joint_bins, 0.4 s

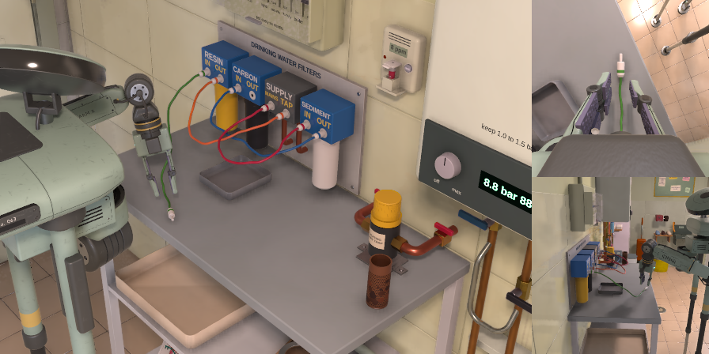R joints -104 94 65 124 -123 -99 89, 499 176 70, 2 -30 -95, -90 42 -15, 30. Torso joints 587. Base. Camera -373 -1306 1190, 53 66 -54, 78 -62 0

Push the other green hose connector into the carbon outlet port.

129 126 129 128 128 127 131 63 128 128 128 128
